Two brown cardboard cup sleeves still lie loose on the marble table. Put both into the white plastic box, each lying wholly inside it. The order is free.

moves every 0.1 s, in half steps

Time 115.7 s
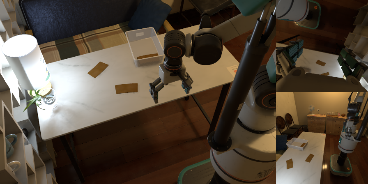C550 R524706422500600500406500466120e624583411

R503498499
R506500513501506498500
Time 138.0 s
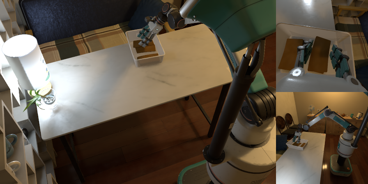C550 R498774588436577492488500599068e578666497

R503560499
R503540499
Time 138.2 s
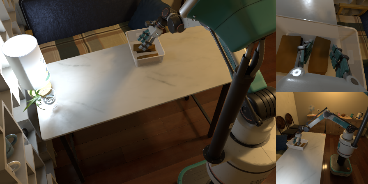C550 R498780588436577492488500599068e577670499

R503526499
R503516499
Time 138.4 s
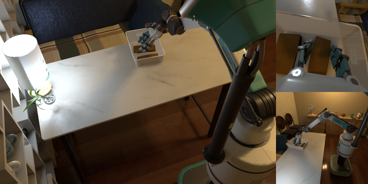C550 R498783587436577492488500599068e577672500

hold
hold
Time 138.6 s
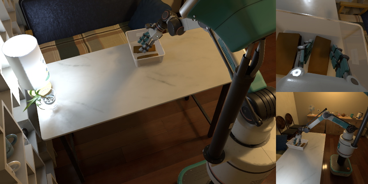C550 R498784587437577492488500599068e577673500

hold
R503498499500500500515
hold
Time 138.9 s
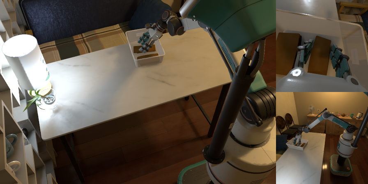C550 R498784587437577492488500599068e577673500

hold
hold
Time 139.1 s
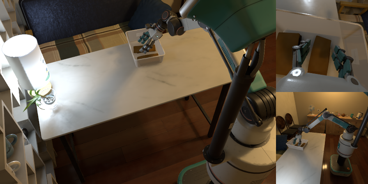C550 R498784587437577492488500599083e577673500

hold
hold
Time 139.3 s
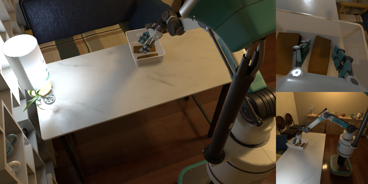C550 R498784587437577492488500599083e577673500

R501484498
R501464498
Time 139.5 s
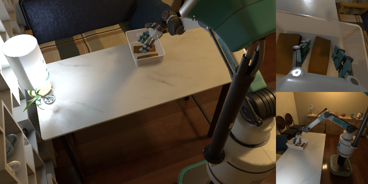C550 R498782587437577492488500599083e577672500

R503440499
R506418500
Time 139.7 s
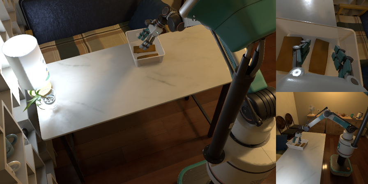C550 R498775587437577492488500599083e578669498

R513406500500500500537
R519402501
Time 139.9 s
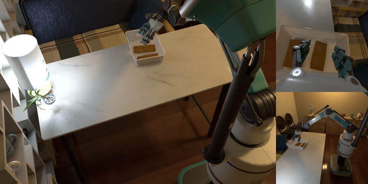C550 R499767588437577492488500599083e579662495

R523406502
R526416504
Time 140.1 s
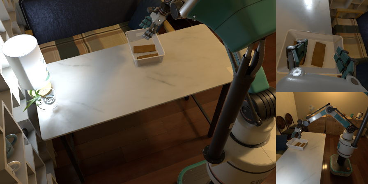C550 R502754588437577492488500599109e581657492

R525432503
R519450501
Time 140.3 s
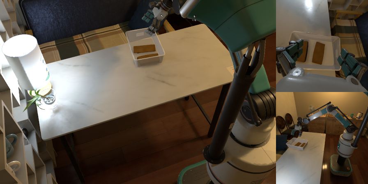C550 R504748588437577492488500599120e583653490

R511470500
hold
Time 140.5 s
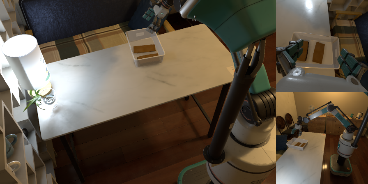C550 R505745589437577492488500599120e584651489

R503496499
hold
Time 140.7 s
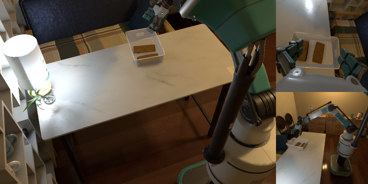C550 R505745589437577492488500599120e584651489

hold
hold
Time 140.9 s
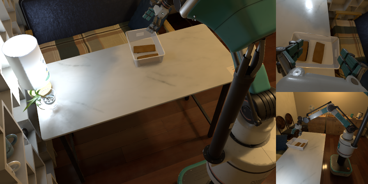C550 R505745589437577492488500599120e584651489

hold
hold
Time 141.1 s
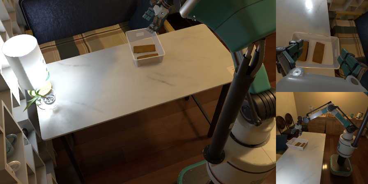C550 R505745589437577492488500599120e584651489

hold
hold
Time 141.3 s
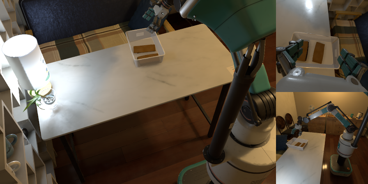C550 R505745589437577492488500599120e584651489

done
